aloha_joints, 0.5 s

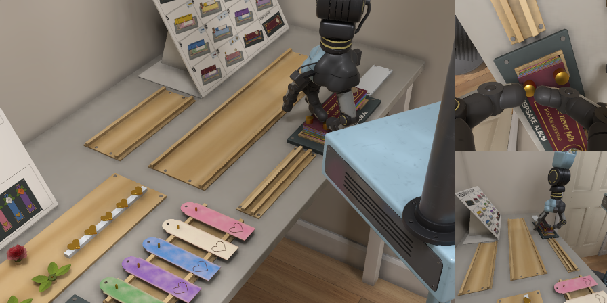R joints -21 28 -14 145 46 9 -44, 440 52 51, 3 0 -100, 99 12 3, 8, tips 0 -18 159, 30 95 176, 0 13 160, -30 95 176. Torso joints 517. Camera -551 719 853, 73 -33 -60, -41 -91 -1
[-0.369, 0.484, -0.253, 2.525, 0.805, 0.162, -0.776, 0.05, 0.000, -0.018, 0.159, 0.030, 0.095, 0.176, 0.000, 0.013, 0.160, -0.030, 0.095, 0.176, 0.517]

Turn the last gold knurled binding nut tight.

[-0.180, 0.468, -0.063, 2.519, 0.369, 0.146, -1.326, 0.10, 0.000, -0.021, 0.158, 0.030, 0.113, 0.166, 0.000, 0.018, 0.160, -0.030, 0.115, 0.165, 0.516]
